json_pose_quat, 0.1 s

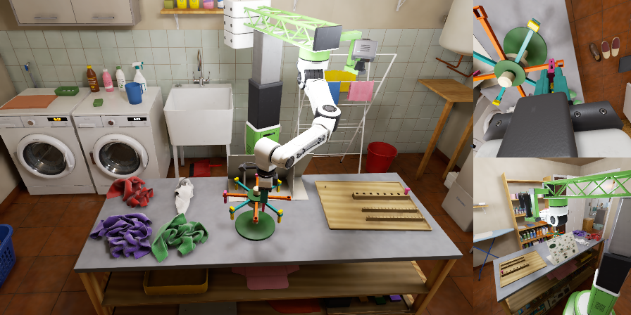R 734 -489 285, -1 0 -100, 85 -52 -1, 11. Base. Camera 1481 -978 1074, -74 37 -56, 44 90 0
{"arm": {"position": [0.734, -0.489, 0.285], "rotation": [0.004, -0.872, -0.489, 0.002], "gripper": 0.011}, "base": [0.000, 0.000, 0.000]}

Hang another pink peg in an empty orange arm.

{"arm": {"position": [0.735, -0.518, 0.277], "rotation": [-0.001, -0.872, -0.489, 0.000], "gripper": 0.000}}
